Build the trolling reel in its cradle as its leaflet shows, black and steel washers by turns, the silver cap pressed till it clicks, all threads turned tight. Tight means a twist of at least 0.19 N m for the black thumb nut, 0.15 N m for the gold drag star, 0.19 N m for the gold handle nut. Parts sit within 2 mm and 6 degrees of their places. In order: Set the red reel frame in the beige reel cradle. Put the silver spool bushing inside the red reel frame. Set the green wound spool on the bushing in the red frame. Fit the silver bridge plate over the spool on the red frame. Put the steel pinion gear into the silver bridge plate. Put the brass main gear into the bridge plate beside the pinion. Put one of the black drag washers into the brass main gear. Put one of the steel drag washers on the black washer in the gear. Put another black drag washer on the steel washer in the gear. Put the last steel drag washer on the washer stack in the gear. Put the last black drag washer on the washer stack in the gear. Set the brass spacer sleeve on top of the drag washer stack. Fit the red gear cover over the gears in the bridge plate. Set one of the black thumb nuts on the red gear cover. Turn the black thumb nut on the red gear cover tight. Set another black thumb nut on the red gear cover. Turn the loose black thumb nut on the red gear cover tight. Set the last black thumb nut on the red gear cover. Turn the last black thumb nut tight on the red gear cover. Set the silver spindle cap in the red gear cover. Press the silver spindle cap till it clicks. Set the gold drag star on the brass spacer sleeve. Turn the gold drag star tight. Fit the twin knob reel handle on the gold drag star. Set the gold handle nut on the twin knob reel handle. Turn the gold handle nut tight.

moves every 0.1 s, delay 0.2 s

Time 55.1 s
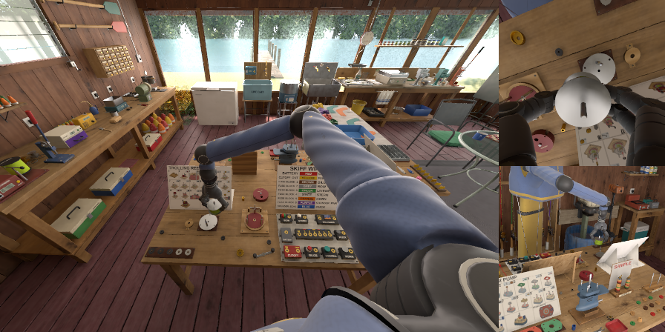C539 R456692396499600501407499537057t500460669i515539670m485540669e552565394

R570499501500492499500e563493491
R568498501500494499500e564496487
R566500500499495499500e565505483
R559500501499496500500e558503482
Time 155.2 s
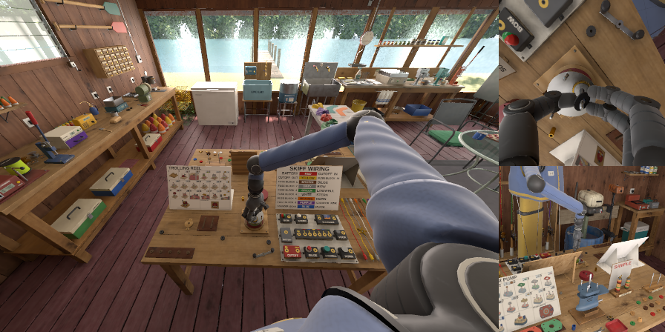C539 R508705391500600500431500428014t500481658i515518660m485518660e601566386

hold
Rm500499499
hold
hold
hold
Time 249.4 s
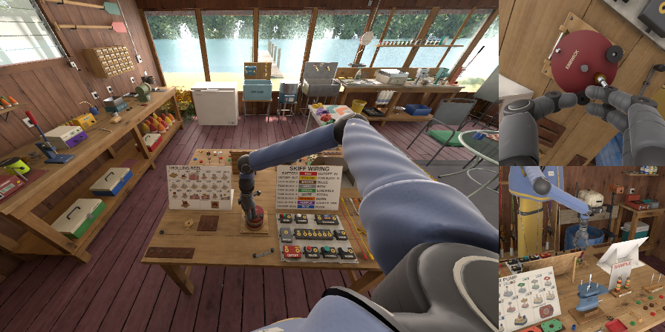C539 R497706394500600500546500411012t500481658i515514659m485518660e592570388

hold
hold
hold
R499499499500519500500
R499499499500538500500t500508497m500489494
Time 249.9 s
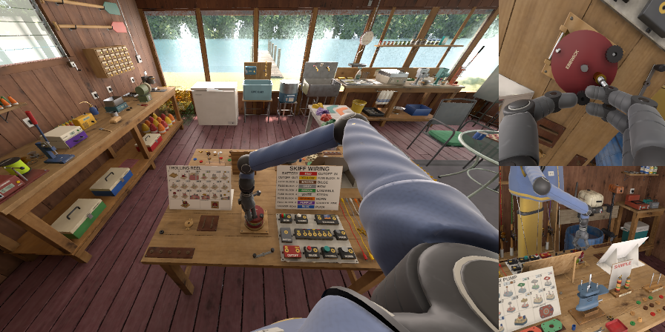C539 R497706393500600500546500411012t500481658i515514659m485517660e592569388

R500499499500548500500t500509496m500488493
R500499499500549500500t500511495i500491495m500487492
R500499499500549500500t500512494i500490494m500486492e504511497
R500499499500548500500
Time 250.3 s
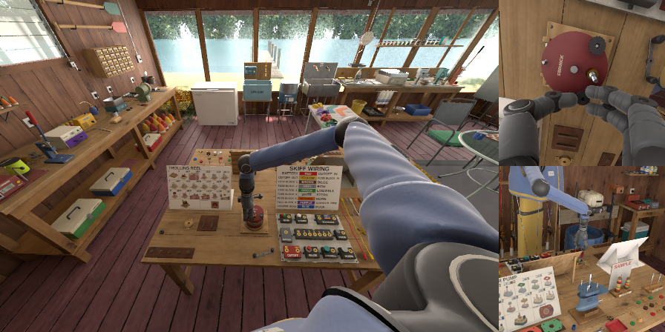C539 R498706393500600500505500400012t500482658i515514659m485518660e594573387

R500499499500548500500
R500499499499548500500t500509496i500493496m500489494
R500499499499548500500t500503499i500497499m500496498e504510497
R500499499500542500500t500499500i500501500m500501500
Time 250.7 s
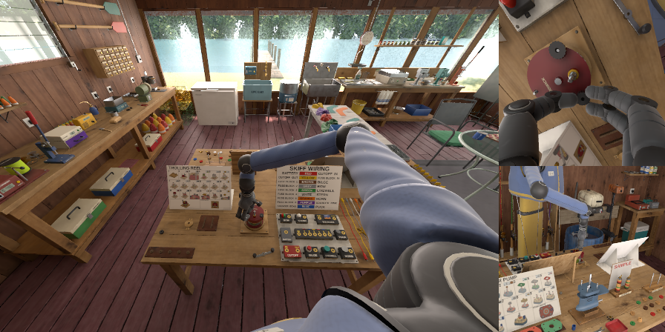C539 R498706393500600500439500420012t500482659i515514659m485518661e596578386

R500499499500510500500t500497500i500502500m500502500
R500499500500475500500t500496500i500504500m500504500
R499499500500456500500t500496500e496490503
R499498499500452500500m500502500
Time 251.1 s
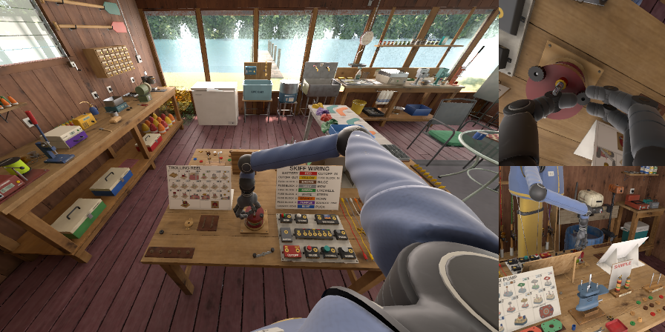C539 R498706393500600500409500458014t500481658i515515660m485519661e597580385

R499497499500451500500t500499500i500503500
R499499498500451500500e495491503
R498499499500452500500m500499499
R499498499500452500500t500505500i500496500m500495499
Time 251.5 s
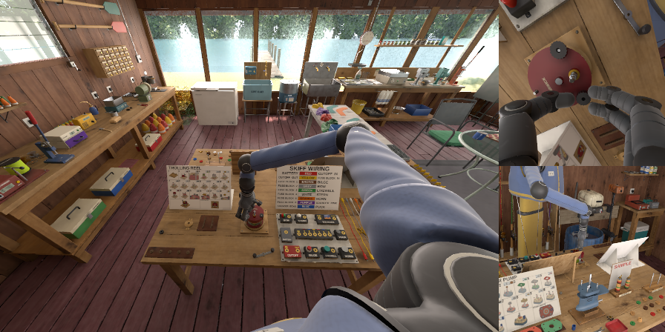C539 R498706393500600500455500411021t500477658i515519660m485522661e596576386

R499498498500452500500t500506500m500494499e495489503
R499498498501458500500i500495500m500495500
R500499498501491500500t500500499i500500499m500500499
R500499498500526500500t500501498i500500499m500499498
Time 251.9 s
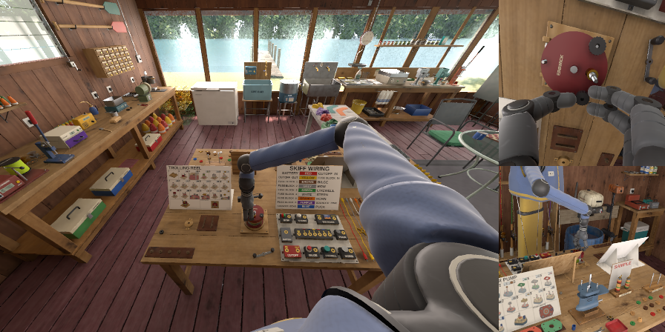C539 R497706393500600499523499403015t500480659i515518660m485518660e593572388

R501499498500545500500t500503498i500499499m500497498
R501499498500548500500m500498500e505510497
R501499499500549500500i500498500m500497500
R501499499500549500500t500504499i500498500
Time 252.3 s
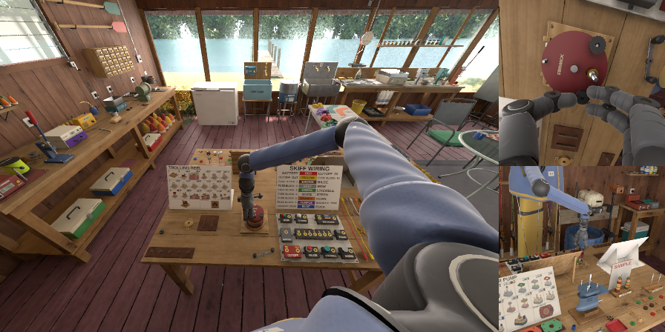C539 R498706393500600500505500400014t500481658i515516659m485517659e594573387

R501499498500549500500m500495498
R500500498500548499500m500496498e504511497
R500500498500548499500t500501499i500500499m500498499
R500500499500542500500t500499500i500501500m500501500
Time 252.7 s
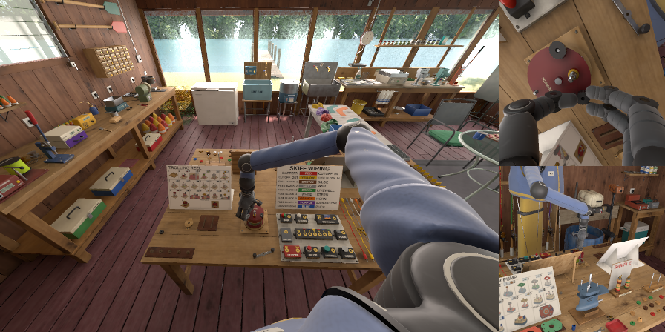C539 R498705393500600500439500421012t500482658i515515659m485518660e597578386

R500500499500510500500t500497500i500503500m500502500e502502499
R500499499500474500500t500496500i500504500m500503500
R499498500500455500500i500503500
R498498499500451500500i500503500m500501500e496491503
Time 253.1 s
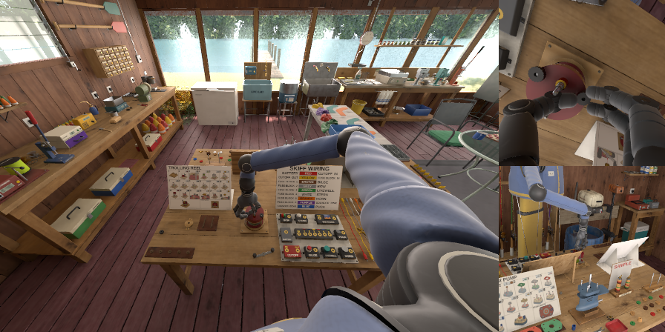C539 R498706393500600500409500458014t500481658i515516659m485520660e597581385

R498498499501451500500i500502501
R498498499501452500500e496490503
R499498499500452500500t500499501i500501501
R499498499500452500500t500504501i500497501m500495500e495489503
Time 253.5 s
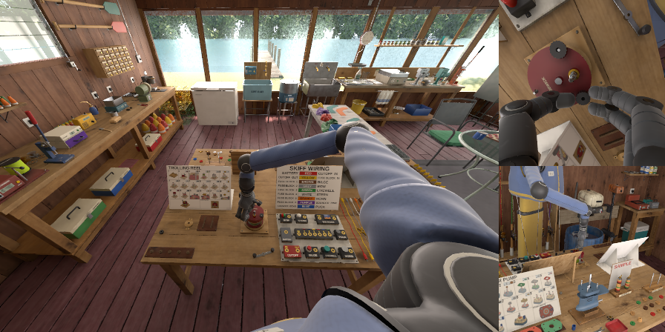C539 R498706393500600500455500411020t500478658i515520659m485521660e595576386

R499499498500452500500t500505500i500495500
R499498499500458500500t500505500i500495500m500495500
R500499498500490500500t500501499i500499499m500499499
R500499498500526500500t500501498i500500499m500499498e504507498
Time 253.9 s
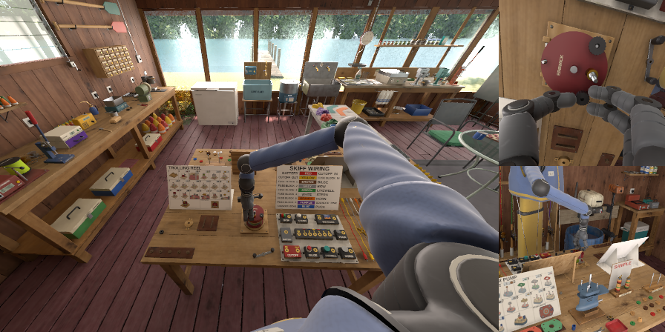C539 R497706394500600500523500403015t500480659i515518660m485518660e593572388

R501499498500545500500t500503498i500498499m500497498
R501499498500549500500e505510497
R501499499500549500500m500497499
R500499499500549500500t500504499m500496499
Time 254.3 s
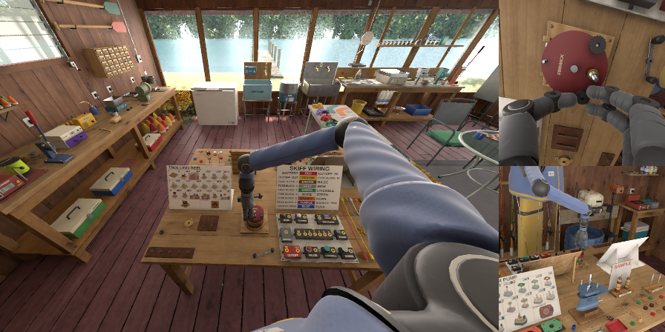C539 R498706393500600500505500400013t500481658i515516659m485517660e594573387

R500499498500548499500t500504498i500498499
R500500498500548499500t500503499e504511497
R500500498500548500500t500501499i500499499m500499499
R500499498500542500500t500499500i500501500m500501500
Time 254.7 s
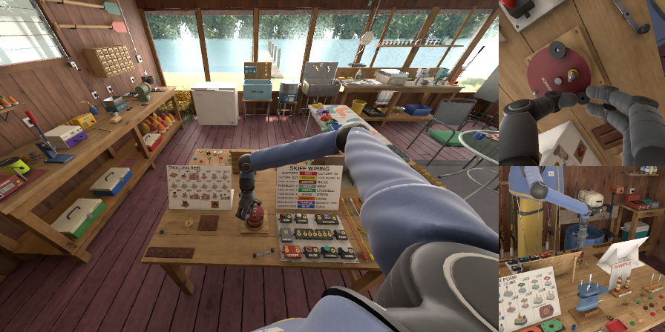C539 R498705393500600500439500420013t500482658i515515660m485518660e596578386

R500499499500510500500t500497500i500502500m500502500e502502499
R500499500500474500500t500496500i500504500m500503500
R499499500501455500500
R498499499500451500500i500503500m500501500e496491503
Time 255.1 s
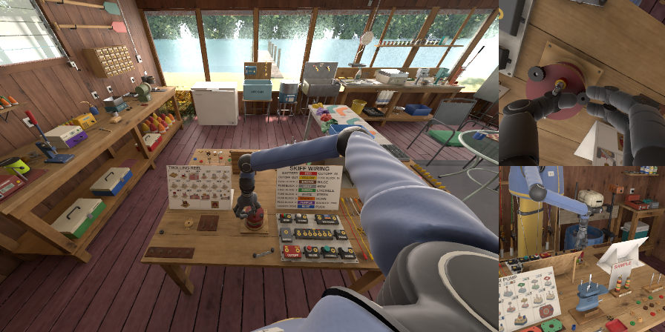C539 R498706393500600499409500458014t500481658i515516659m485519660e597581385

R498498499500452500500
R499497499500452500500e494487504
R499499498500452500500
R499498499500452500500t500505501i500496501m500496500
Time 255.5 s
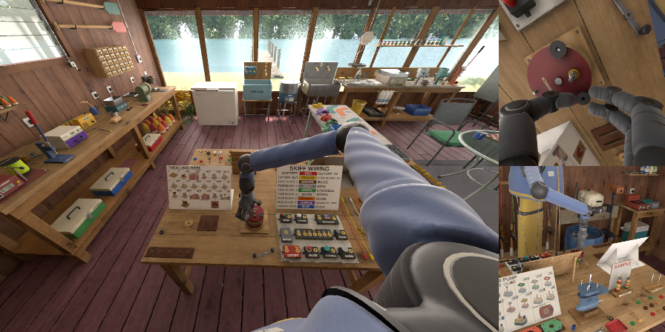C539 R498706393500600500455500411020t500478658i515520659m485521660e595577386

R499499498500452500500m500495500
R499498499500455500500t500505500i500495500m500495500e497491502
R499499498500471500500t500502498i500499498m500499498
R500499498500489500500i500500499m500499498
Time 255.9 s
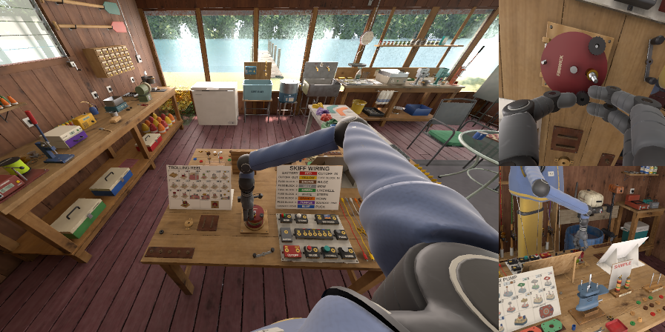C539 R498706393500600500523499403015t500481659i515518660m485518660e593572388

Rt500504498i500498499m500496498
hold
R500498499501503500500
R499499498501519500500i500497499m500495498
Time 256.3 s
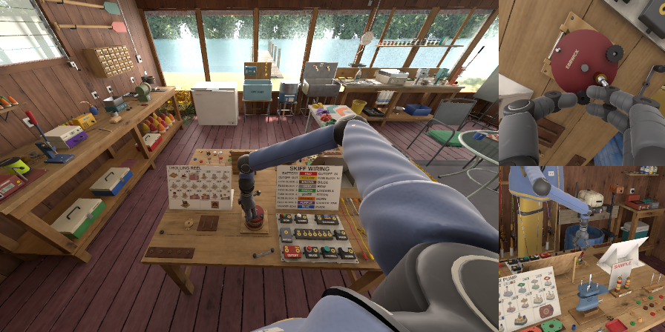C539 R498706393500600499547499412013t500481658i515516659m485518660e593571388

R499499498500537500500t500505498e504508498
R500499498500547500500i500496498m500494497
R500499498500549500500t500506497
R500499498500549500500i500495497m500493497e504511497
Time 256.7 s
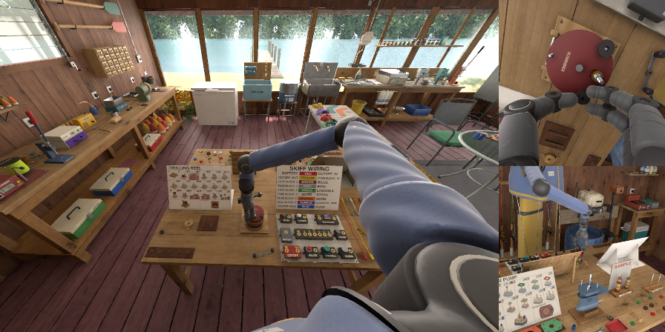C539 R497706393500600500522500403013t500482658i515516660m485518660e593572388

R500499498500548500500t500507497
R500499498500548500500i500494497
R500499498500548500500t500506497i500496497m500494497
R500499498500548500500t500502499i500498499m500498499e503510497
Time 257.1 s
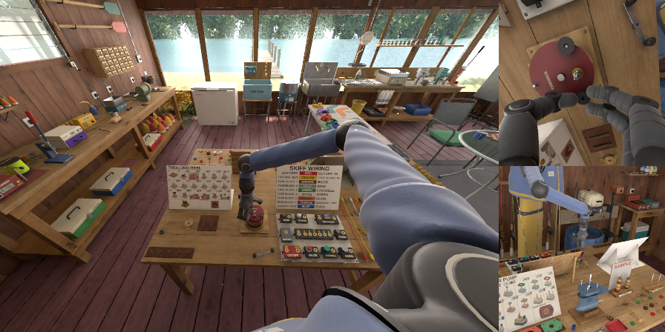C539 R498706393500600500454500411013t500482658i515516660m485518661e595576386

R499499499500542500500t500499500i500501500m500501500
R499499499500510500500t500497500i500502500m500502500
R499499499500474500500t500496500i500504500m500504500
R499499499500455500500i500504500e496490503
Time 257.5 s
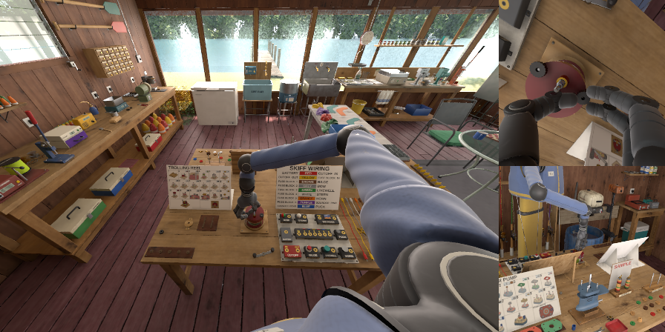C539 R498705393500600500409500458013t500482658i515516660m485518661e597580385

R499499499500452500500m500502500
R499498500500452500500
R499499499500452500500
R498498499500452500500e496490503
